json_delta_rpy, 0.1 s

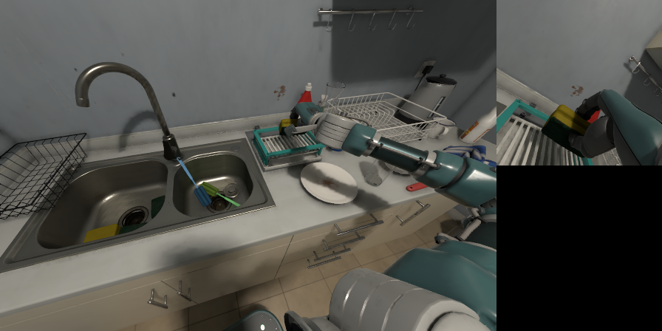R 547 -425 1034, 57 -18 -80, 76 -25 60, 17, tips 15 30 124, 23 62 125, 6 62 125, -10 43 56, -22 42 51. Base. Head -25 44. Camera 126 -40 1349, 65 -30 -70, -42 -91 0

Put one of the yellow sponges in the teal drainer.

{"arm": {"position": {"x": 1.4, "y": -17.0, "z": -1.8}, "rotation": {"roll": -0.5, "pitch": -1.2, "yaw": 2.1}, "grip": 0.03}}
